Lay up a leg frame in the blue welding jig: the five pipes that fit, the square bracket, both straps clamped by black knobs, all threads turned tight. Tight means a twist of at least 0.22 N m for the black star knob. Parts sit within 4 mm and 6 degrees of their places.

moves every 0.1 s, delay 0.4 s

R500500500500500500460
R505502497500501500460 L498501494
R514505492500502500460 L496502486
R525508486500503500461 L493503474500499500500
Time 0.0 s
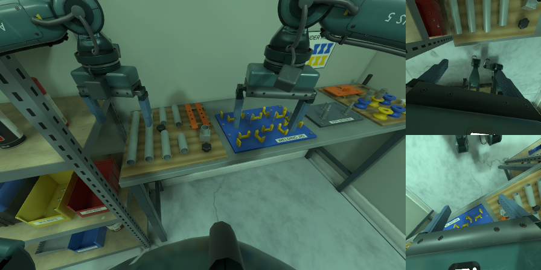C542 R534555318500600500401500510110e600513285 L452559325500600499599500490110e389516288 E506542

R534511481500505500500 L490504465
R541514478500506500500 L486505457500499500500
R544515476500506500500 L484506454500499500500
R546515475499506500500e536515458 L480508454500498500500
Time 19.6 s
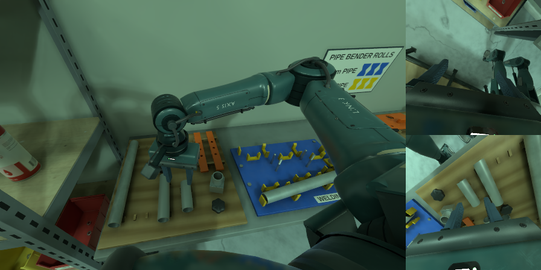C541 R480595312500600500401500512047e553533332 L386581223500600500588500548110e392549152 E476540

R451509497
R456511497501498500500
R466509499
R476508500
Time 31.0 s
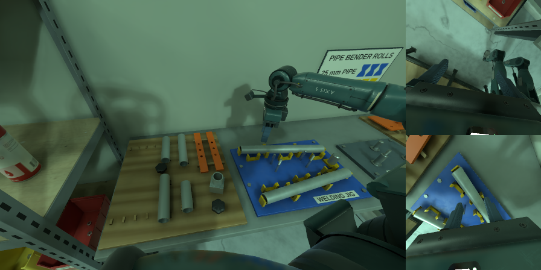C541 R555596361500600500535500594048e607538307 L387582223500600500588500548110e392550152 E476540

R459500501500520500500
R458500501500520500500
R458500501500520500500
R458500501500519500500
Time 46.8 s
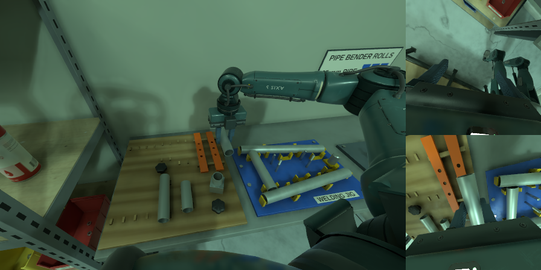C541 R521595352500600501599500517032e588535322 L386582223500600500588500548110e392550152 E476540

R556500490
R556501490
R556501490
R552504490
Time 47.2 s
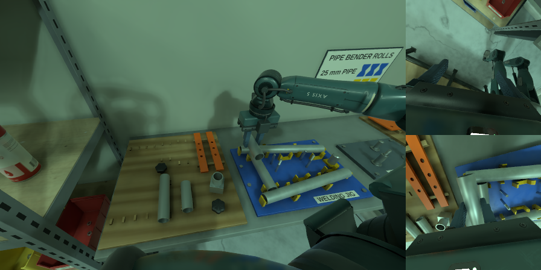C541 R545595348500600501599500517032e606537308 L386582223500600500588500548110e392550152 E476540

R547506491
R536507493e510507473
R525505496e506507482 Le500499500
R513503498
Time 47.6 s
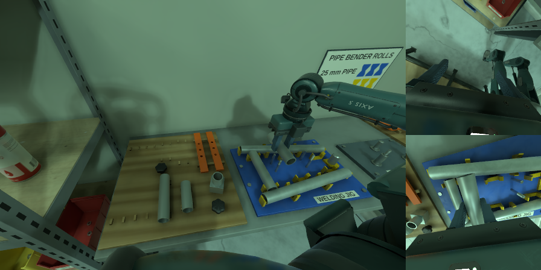C541 R568596344500600501599500517032e619540290 L386581223500600500588500548110e392550152 E476540

hold
hold
hold
hold
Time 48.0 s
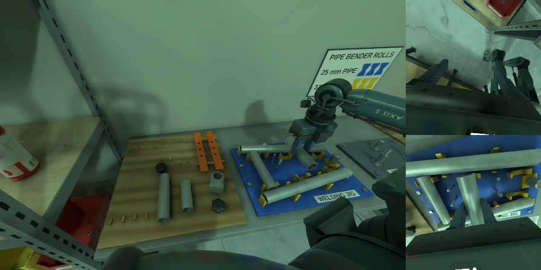C541 R582598341500600501599500517032e624543278 L387581223500600500588500548110e392550152 E476540

hold
R500508500500501500500
R500517499
R500524499
R500526499
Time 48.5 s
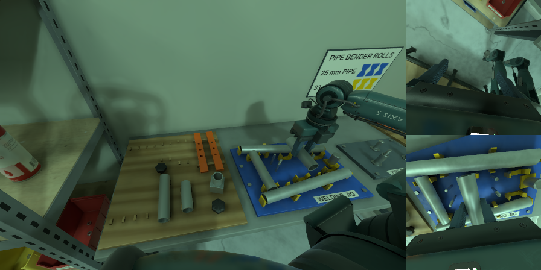C541 R582599341500600501599500517032e624543278 L387581223500600500588500548110e392549152 E476540

R500523500
R501519500
R500514500
R500511500
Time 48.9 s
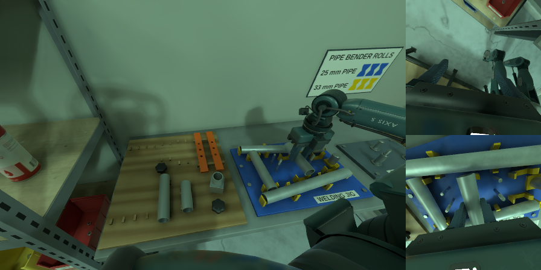C541 R582606341500600500599500516032e624543278 L386581223500600500588500548110e392549152 E476540

hold
hold
R500500499
hold
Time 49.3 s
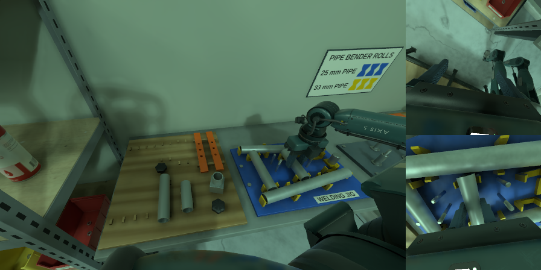C541 R583614341500600501599500516032e624542279 L386581223500600500588500548110e392549152 E476540

R500501500500500500511
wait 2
R500500500
R500498500
R500489500
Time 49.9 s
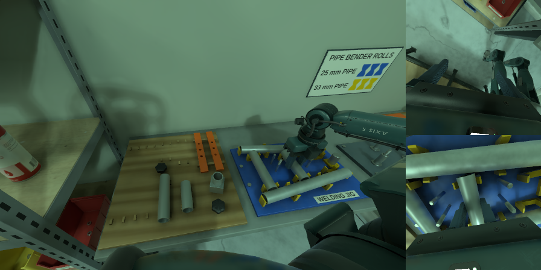C541 R583615341500600501599500516034e623542280 L387581223500600500588500548110e392549152 E476540

R499477500500500500505
R493464498
R485459495
R470466489
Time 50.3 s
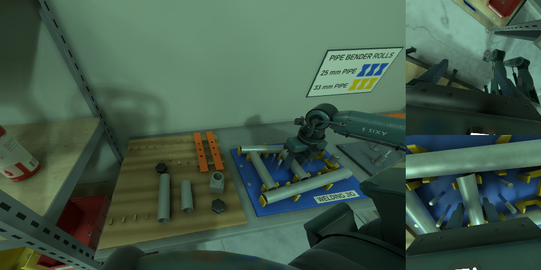C541 R583615341500600501599500516043e623542279 L387581223500600500588500548110e392549152 E476540

R457478485
R449490482499499500500
R446497481
R446500481
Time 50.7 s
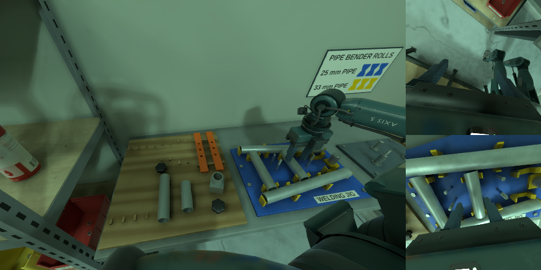C541 R580602340500600501599500516048e624542278 L386581223500600500588500548110e392549152 E476540

R446500481e479494538
R446500481e474490540 Le501497498
R446501481
R446500482
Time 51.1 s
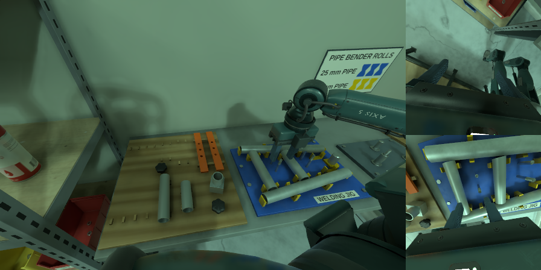C541 R560596333500600500599500517048e620541287 L387581223500600500588500548110e392549152 E476540

R446500481499499500500
R446500482e451491540
R446500482e447490536
R446501482e443492531
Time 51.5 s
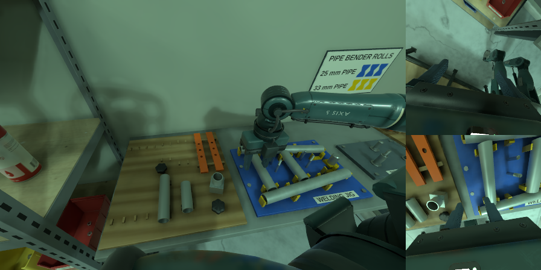C541 R537597325500600501599499517048e610538304 L386582223500600500588500548110e392549152 E476540

R447504481
R450508483
R455511485500499501500
R465511488
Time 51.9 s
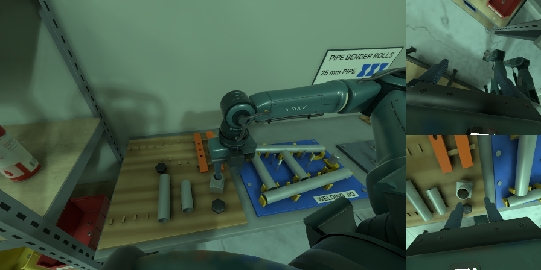C541 R515596317501600500598499518048e589534321 L387582223500600500588500548110e392549152 E476540

R476509492
R488505496
hold
hold
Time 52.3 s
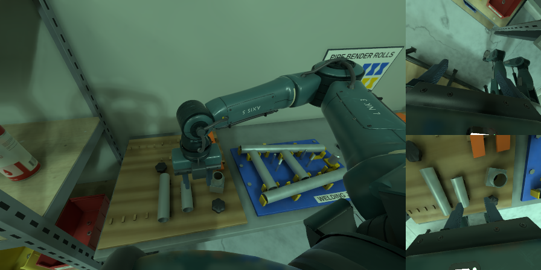C541 R494598310501600500598499518048e566533330 L387581223500600500588500548110e392549152 E476540

hold
R500509501500501500500
R500518502500502500500
R500525502500502500500
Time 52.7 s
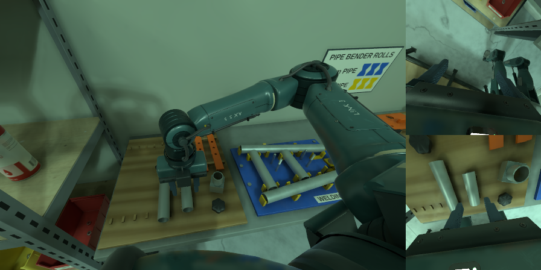C541 R487601308500600500598500518048e558535331 L387581223500600500588500548110e392549152 E476540

R500526501
R500524500
R500520500
R499511500
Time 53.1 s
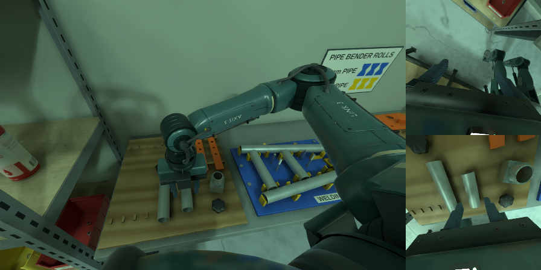C541 R487605308500600500599500517048e558537332 L387581223500600500588500548110e392549152 E476540

R500504500
hold
R500500500500500500476
Re498496500
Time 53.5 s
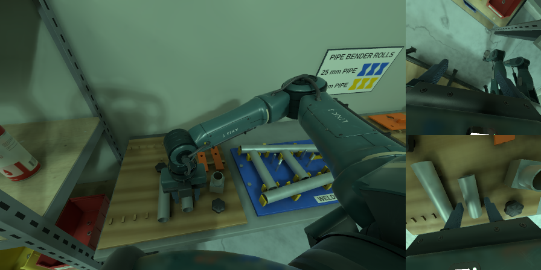C541 R487614308500600500599500516048e557542332 L387581223500600500588500548110e392549152 E476540

hold
hold
hold
hold
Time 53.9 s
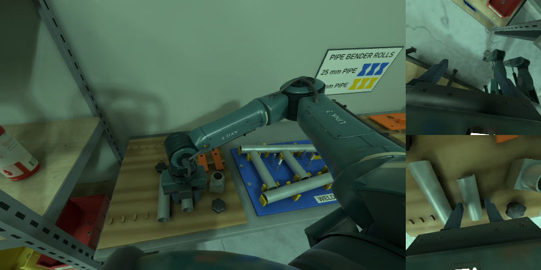C541 R487616308500600500599500516046e557543332 L387581223500600500588500548110e392549152 E476540

R500499500
R500493500500500500490
R500485500
R500478500
R500476500
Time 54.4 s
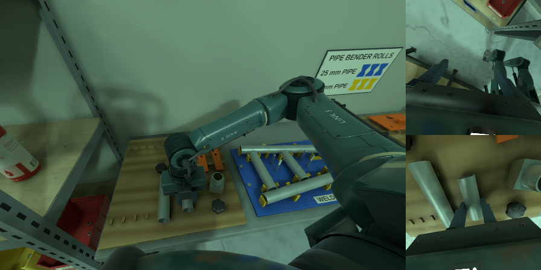C541 R487616308500600500599500516032e556543332 L387582223500600500588500548110e392549152 E476540

R500478500
R500484500
R500491500
hold
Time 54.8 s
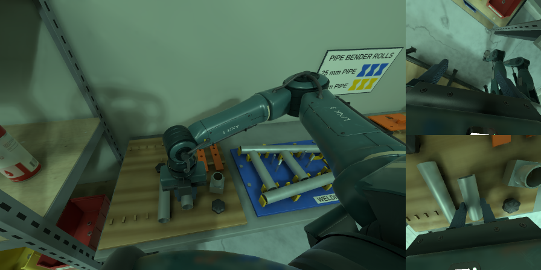C541 R487610308500600500599500516032e557540332 L387582223500600500588500548110e392549152 E476540

hold
hold
hold
R507492502
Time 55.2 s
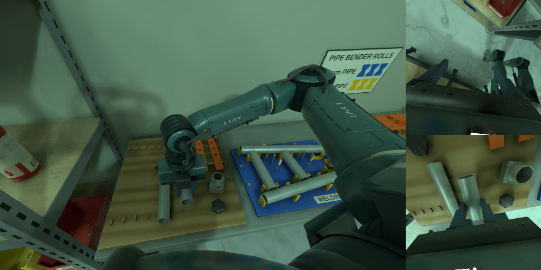C541 R487604308500600500599500516032e558537332 L387582223500600500588500548110e392549152 E476540

R514483504
R526477507
R535476510
R544482512500500499500
R550490513500500498500e552495480
R553496514501500497500
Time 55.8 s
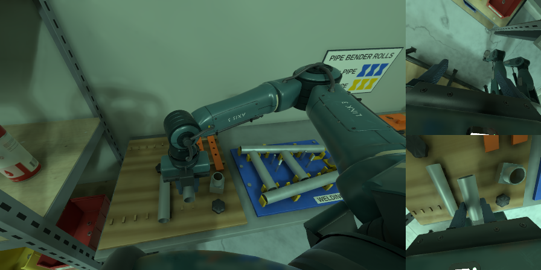C541 R490601309500600500599500516032e561535331 L387582223500600500588500548110e392549152 E476540

R553499514
R553500514500500498500
R553501514500500497500
R553500514
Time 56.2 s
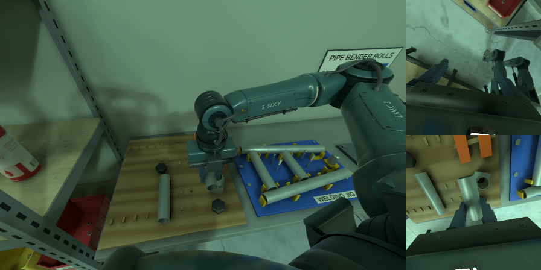C541 R507594314501600500599499516032e581532325 L387582223500600500588500548110e392549152 E476540

R553500514501500498500
R553500514501500498500
R554500515501500497500
R553500515500500497500
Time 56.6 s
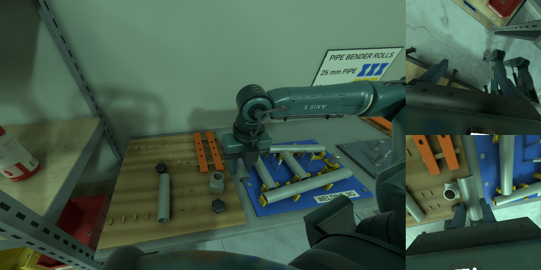C541 R529593320504600500599496516032e602535312 L386581223500600500588500548110e392549152 E476540

R553500515500500497500
R553500515501500498500
R553500515501500498500
R553500514501500498500e508508472
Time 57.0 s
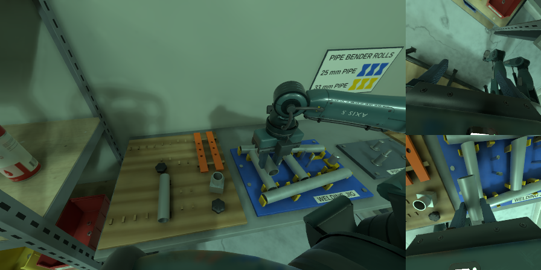C541 R552593326507600501598493516032e617539294 L386581223500600500588500548110e392549152 E476540

R552500514501500497500e507508476
R552501515e505506480
R552502515500500497500e503502487
R549504513e502502490
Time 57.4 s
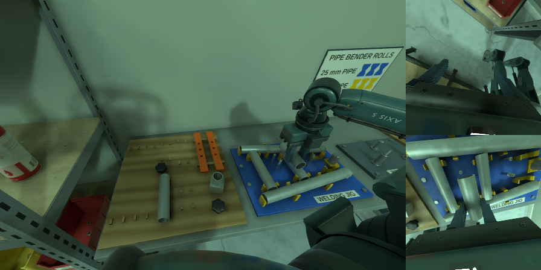C541 R574594332509600501598491516032e624542279 L386581223500600500588500548110e392549152 E476540

R544506512e502501491
R533506510e501502495
R523505507
R511503504
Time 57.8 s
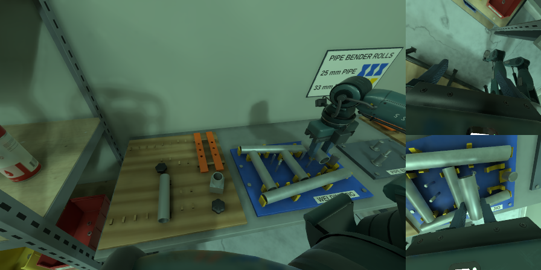C541 R596595338512599502598488516032e626545271 L386582223500600500588500548110e392549152 E476540

hold
R500500500
hold
hold
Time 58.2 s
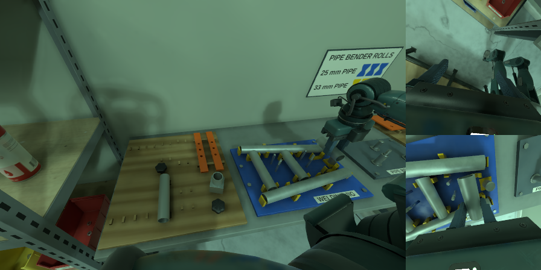C541 R611597342513599502598487516032e626545269 L387581223500600500588500548110e392549152 E476540

hold
R499499499
hold
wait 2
R501508499501500500500
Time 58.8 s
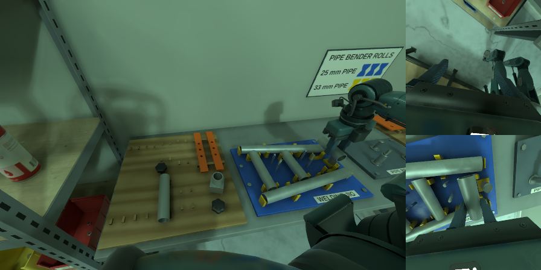C541 R612597342513599502598486516032e626545269 L386581223500600500588500548110e392549152 E476540

R502518499501499499500
R503525499
R503526500
R504523501
R503519500
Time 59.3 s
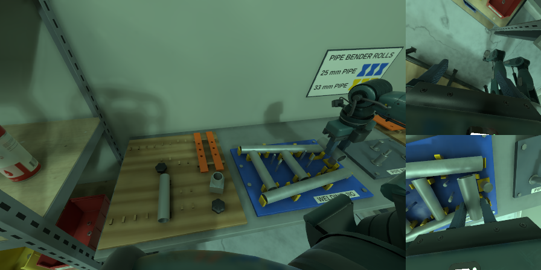C541 R612598342513599502598486516032e626545268 L387581223500600500588500548110e392549152 E476540

R502515500
R501511500
R500507500
hold
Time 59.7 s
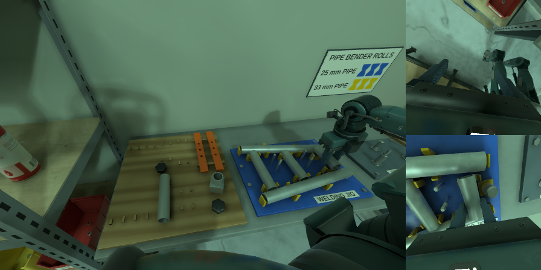C541 R613609342514599503598485516032e626544268 L387581223500600500588500548110e392549152 E476540

hold
R499502500501500501510
R498502500501500501505
R499500499500500500500
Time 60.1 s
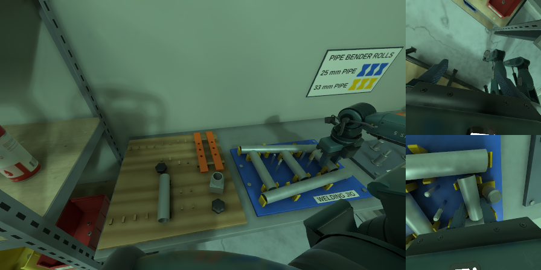C541 R614614342515599503598485516032e626544269 L386581223500600500588500548110e392549152 E476540

R500498500
R498489500e500504498
R495478499500500500513
R488466497
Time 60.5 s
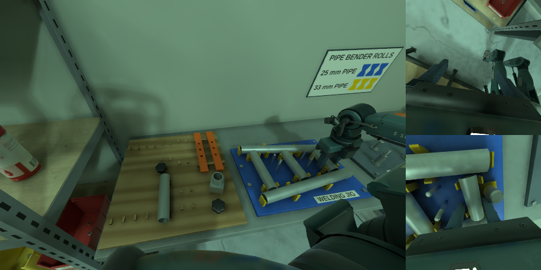C541 R614614342514599503598486516040e626544269 L387581223500600500588500548110e392549152 E476540

R479461496
R465468494500502501500
R453479491500505502500
R446491489499506503500e497499515
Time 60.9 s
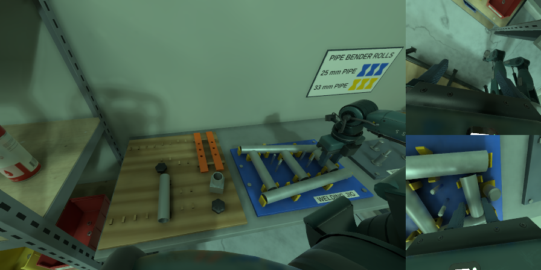C541 R613610342514599503598485516042e626545268 L386581223500600500588500548110e392549152 E476540

R444497488499506503500e495500520
R444501489500506503500
R444501489500506503500
R443501488499506503500
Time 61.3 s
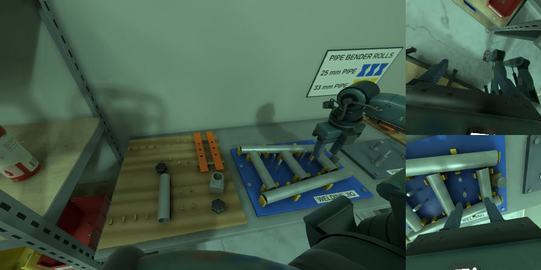C541 R600597339513599503598487513050e626544270 L387581223500600500588500548110e392549152 E476540

R443501488499506503500
R444501489500505503500
R444500489500505503500
R444500489500506503500
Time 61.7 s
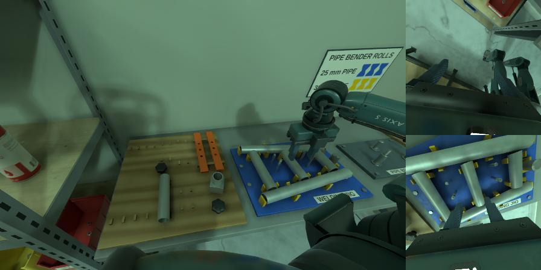C541 R576596334510600502599490504050e624543279 L387581223500600500588500548110e392549152 E476540

R444501489500506503500e469488541
R443501489500506503500
R444500490500506503500
R447500489499506503500
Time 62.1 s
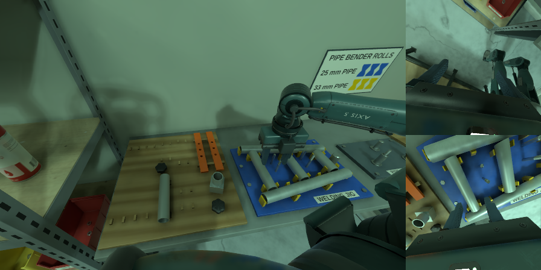C541 R553597330506600501600494497050e616540295 L387581223500600500588500548110e392549152 E476540

R453500490499505503500
R463500493500504502500
R474501495
R486500497500501501500
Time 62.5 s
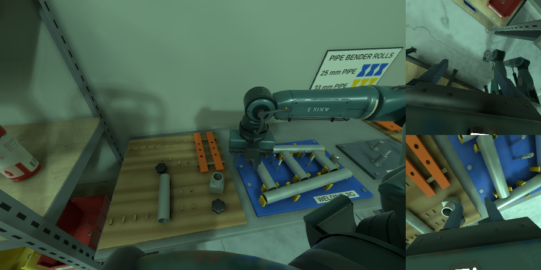C541 R529597325503600501599497488050e602535312 L387582223500600500588500548110e392549152 E476540

hold
hold
hold
hold
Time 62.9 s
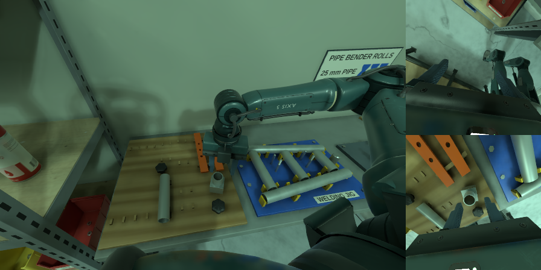C541 R513597322500600500598500483050e588534322 L387582223500600500588500548110e392549152 E476540

hold
R499508502e498500501
R498515503e496502502
R498520503
R499522501
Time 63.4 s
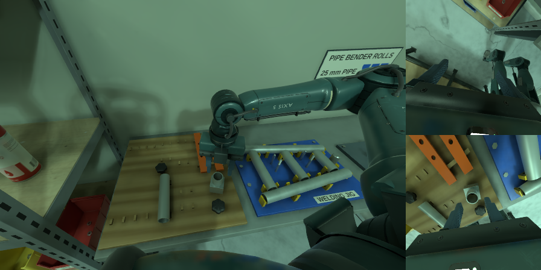C541 R512597321500600500598500482050e587534322 L387582223500600500588500548110e392549152 E476540

R501520500
R500516500
R500509500
hold
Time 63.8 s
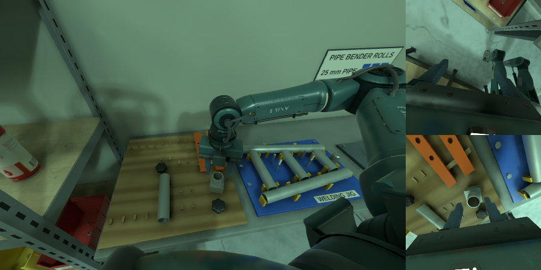C541 R511602322500600500598500482050e586535323 L387581223500600500588500548110e392549152 E476540

hold
R500500500500500500474
hold
hold
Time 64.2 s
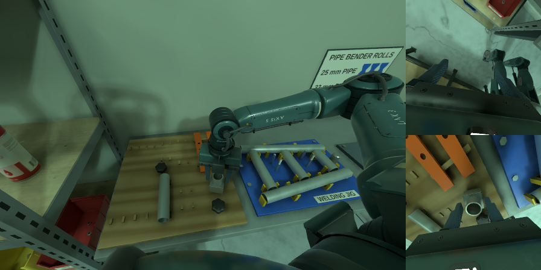C541 R511608322500600500598500483050e585538324 L386581223500600500588500548110e392549152 E476540

hold
hold
hold
R500499500
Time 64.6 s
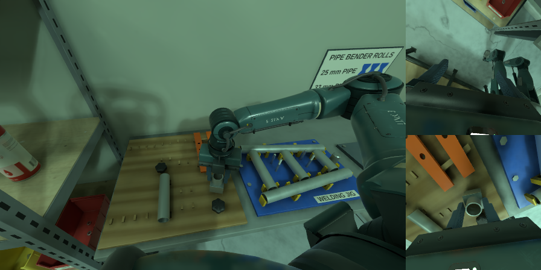C541 R511609322500600500598500483037e585538324 L387581223500600500588500548110e392549152 E476540

R500493500
R500485500
R500478500
R500475500
R500478500
R500483500
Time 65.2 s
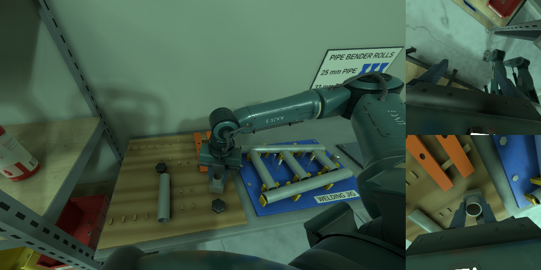C541 R511608322500600500598500483032e585538323 L387581223500600500588500548110e392549152 E476540

R500491500
R500496500
hold
hold
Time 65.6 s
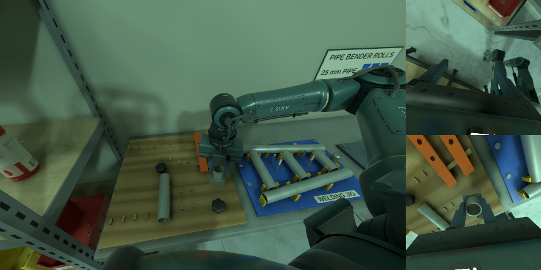C541 R511599322500600500598500482032e586534323 L387581223500600500588500548110e392549152 E476540

R506492501
R513483503
R524477506
R535477508500499499500e532494478
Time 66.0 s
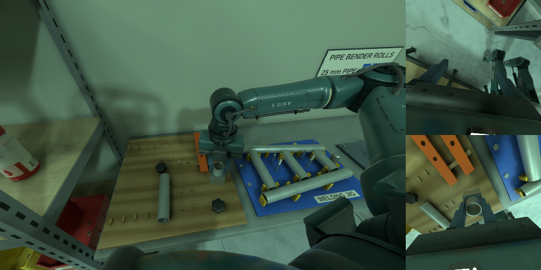C541 R511596322500600500598500483032e587533323 L387581223500600500588500548110e392549152 E476540

R544483510500497499500e539499471
R549490510500495500500
R552496511500494500500
R553499512500494500500
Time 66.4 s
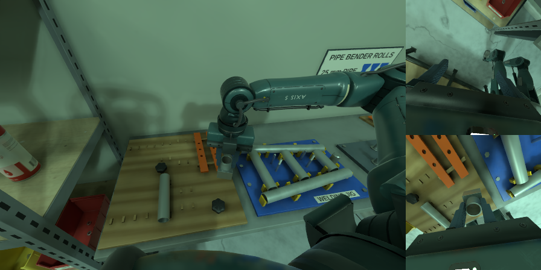C541 R518590324500600500598500483032e592532319 L387581223500600500588500548110e392549152 E476540

R553500512500495499500
R553500512500495499500
R552500512500495500500
R553500512500495500500
